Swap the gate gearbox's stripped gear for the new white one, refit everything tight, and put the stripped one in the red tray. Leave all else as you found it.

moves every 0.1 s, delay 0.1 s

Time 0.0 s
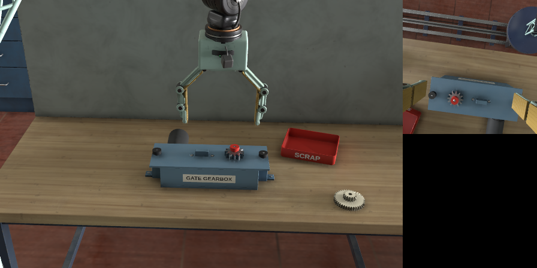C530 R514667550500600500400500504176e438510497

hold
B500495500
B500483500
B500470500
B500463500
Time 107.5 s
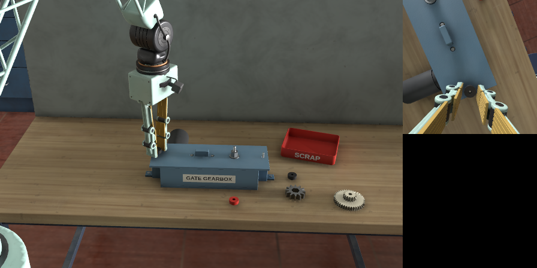C530 R469698571500600500433500426034e434512522

R500500500500541500500
R500500500500541500500
R500500500500542500500
R500500500500542500500
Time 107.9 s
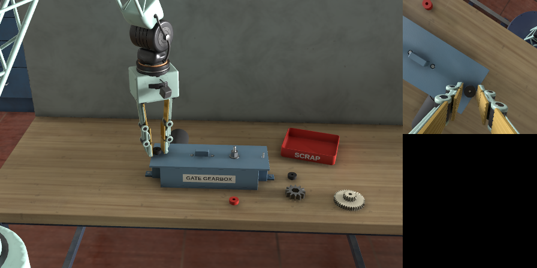C530 R469698571500600500403500478034e434512522

R500500500500541500500
R500500500500541500500
R500500500500542500500
R500500500500542500500
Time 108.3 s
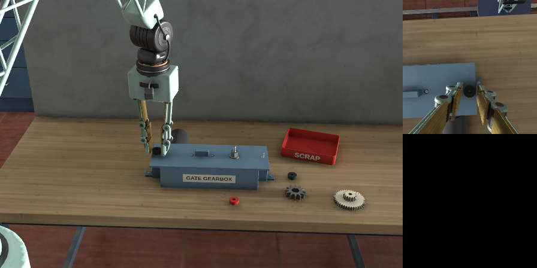C530 R469698571500600500407500538034e433512521

R500500500500541500500
R500500500500541500500
R500500500500541500500
R500500500500542500500
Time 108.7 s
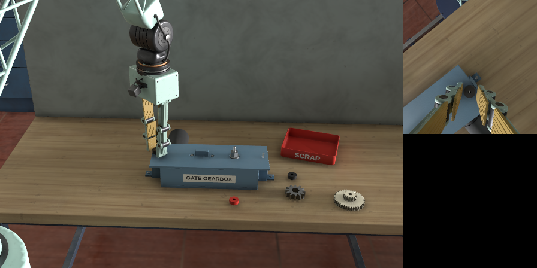C530 R469698571500600500452500588034e433512521

R500500500500542500500
R500500500500541500500
R500500500500541500500
R500500500500542500500
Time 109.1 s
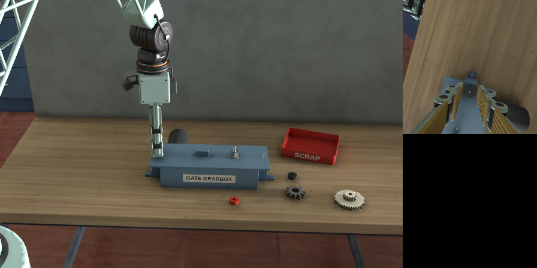C530 R469698571500600500504500600034e434512522

R500500500500542500500
R500500500500541500500
R500500500500541500500
R500500500500542500500
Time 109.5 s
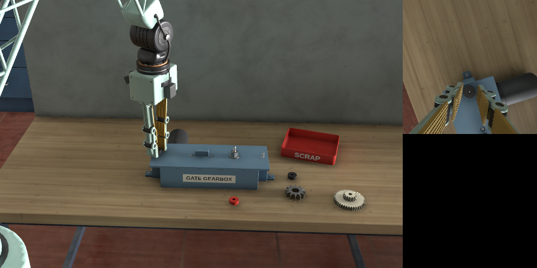C530 R469698571500600500560500580034e434512522

R500500500500542500500
R500500500500541500500
R500500500500541500500
R500500500500541500500
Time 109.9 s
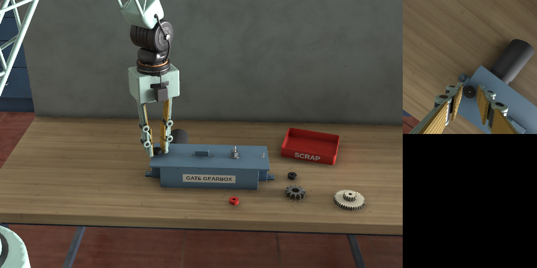C530 R469698571500600500597500523034e434512522

R500500500500541500500
R500500500500539500500
R500500500500533500500
R500500500500523499500
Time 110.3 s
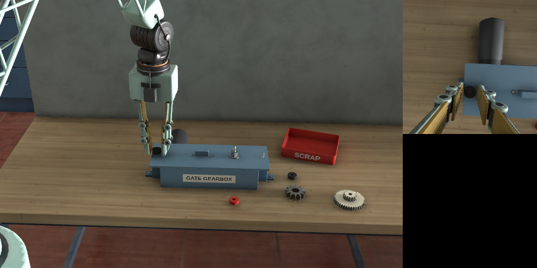C530 R469698571500600500597500475034e434512522

R500500500500511499500
hold
hold
R500500500500499500489
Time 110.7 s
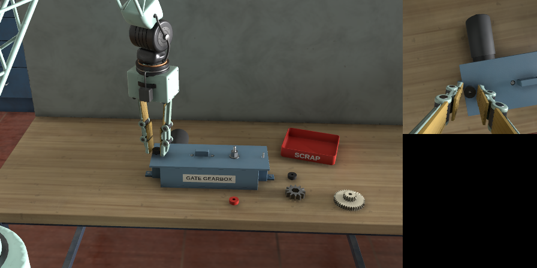C530 R469698571500600500594500466034e433512522

hold
hold
hold
hold
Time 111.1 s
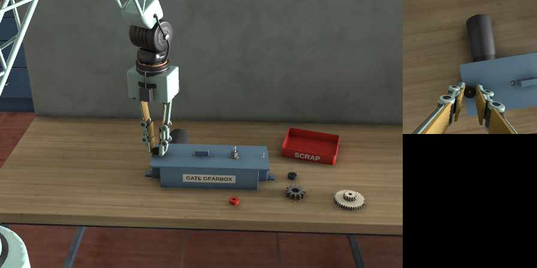C530 R469698571500600500594499466025e433512522

hold
R500500500500497500497
R500500500500488500500
R500500500500477500500
R500500500500466500500
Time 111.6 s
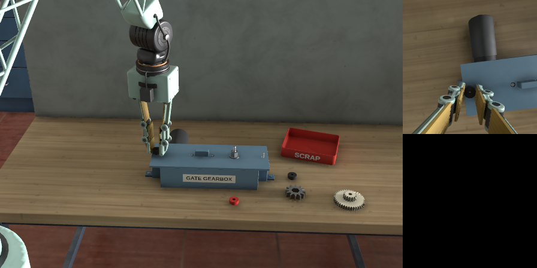C530 R469698571500600500597500478025e433512521

R500500500500460500500
R500500500500458500500
R500500500500458500500
R500500500500458500500
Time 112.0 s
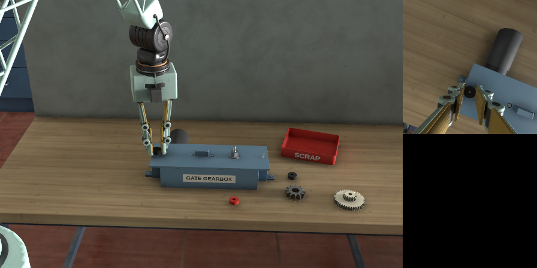C530 R469698571500600500594499535025e433512521

R500500501500458500500
R500500501499458500500
R500500501499458500500
R500500501500457500500
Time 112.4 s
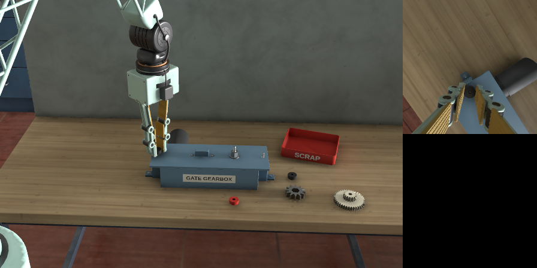C530 R469698571500600500557500582025e433512522

R501500501501457500500
R501500501500458500500
R501500501500458500500
R500500501500458500500
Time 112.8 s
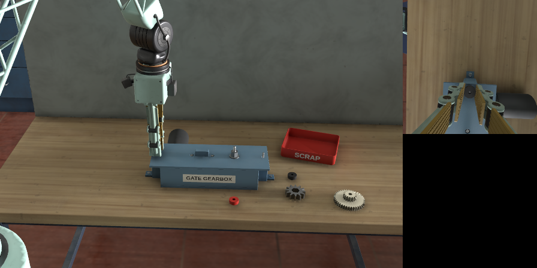C530 R469698571500600500498500600025e434512521

R501500501500458500500
R500500501500458500500
R501500501501458500500
R500500501501458500500
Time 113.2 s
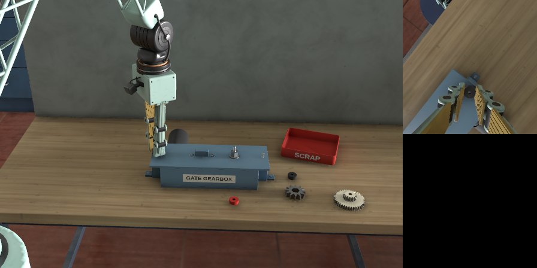C530 R469698570500600500440500580025e434512521

R500500502500458500500
R500500502500458500500
R500500502501458500500
R500500502501458500500
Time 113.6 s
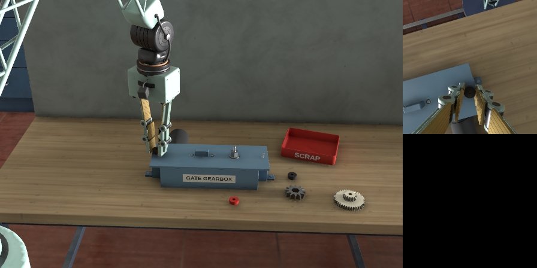C530 R469698570499600499405500530025e434512522

R500500502501458500500
R500500502501458500500
R500500502501458500500
R500500502500458500500
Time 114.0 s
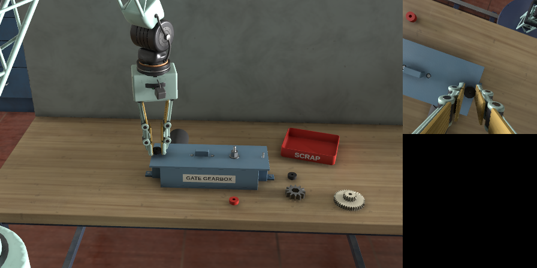C530 R469698570500600500405500469025e434512521

R499500502501458500500
R499499502501458500500
R499499501501458500500
R499499501500458500500
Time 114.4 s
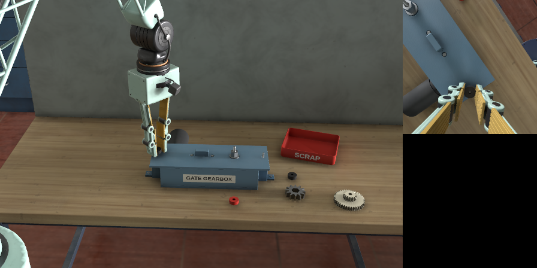C530 R469698570500600500440500420025e433512521

R499498501500458500500
R499498501500458500500
R499499501501463501500
R499500501501471501500
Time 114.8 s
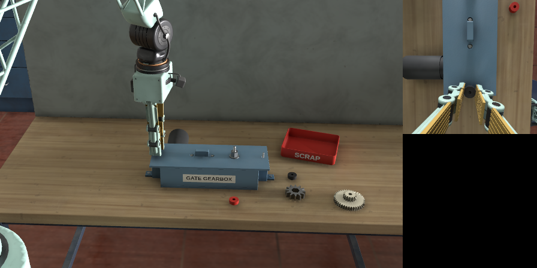C530 R469697571500600500503500400025e433512521

R500500501500483500500
hold
hold
hold
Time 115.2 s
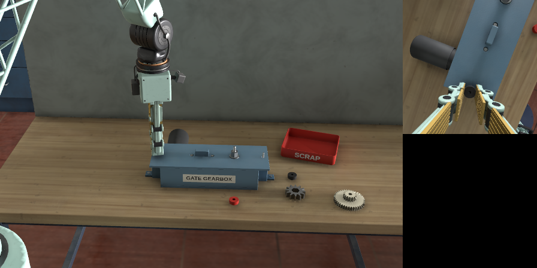C530 R469697571500600499518499402025e433512521

R499494500
R499487500
R498479500501502500500
R495478501500504500500
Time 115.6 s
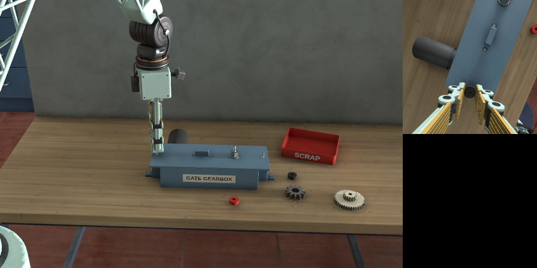C530 R469691571500600500516500401025e431509518

R483487501500506500500
R471502502500507501500
R462520501500507500500
R460534501500507500500
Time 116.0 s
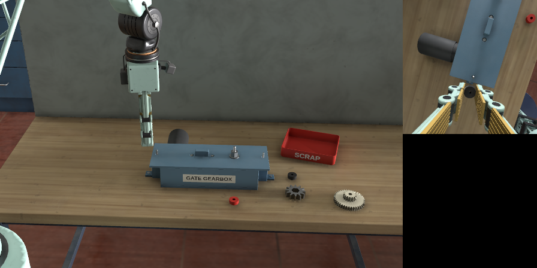C530 R459692571501600500508500400025e425507519

R465545502500507501500
R475547501500507501500
R486541500500507501500
R493532500501505501500
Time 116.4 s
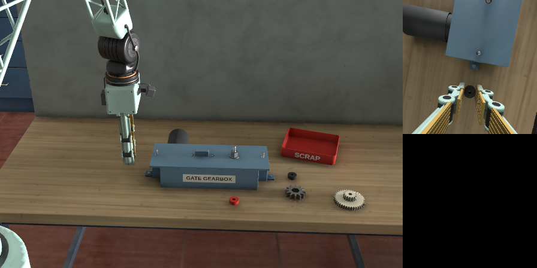C530 R447711572501600499498499400025e426517534

R499521500501503501500
R500513500
R500505500
hold
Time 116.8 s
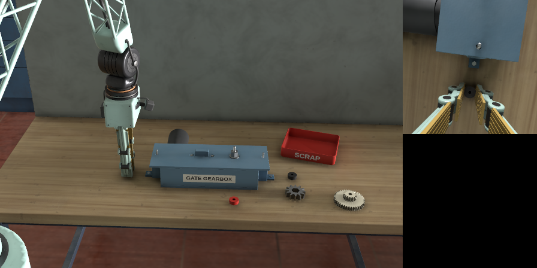C530 R447717572500600500495500400025e428521538

hold
R500501500500500500515
hold
hold
hold
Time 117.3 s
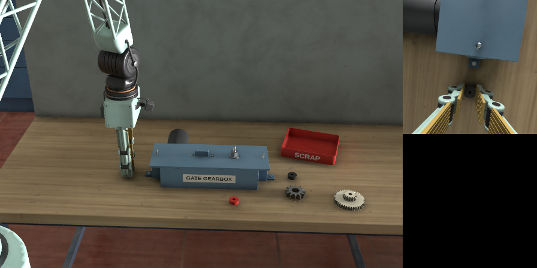C530 R447717572500600500495500400035e428521538

hold
hold
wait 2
R500494500
R500486500
